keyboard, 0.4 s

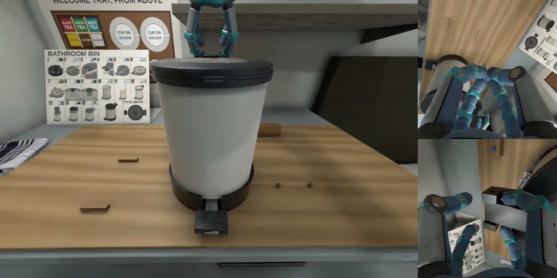R 7 -1 367, 2 89 45, -73 32 -60, 55, tips 0 -34 123, 34 0 123, 0 34 123, -34 0 123. L -271 -114 257, 0 98 22, -94 -8 33, 5, tips 0 9 122, 10 0 122, 0 -10 122, -9 0 122. Base. Head 0 32. Camera 273, 0 52 85, 100 0 0

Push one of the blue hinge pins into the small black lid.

R> r22 w1 L> x5
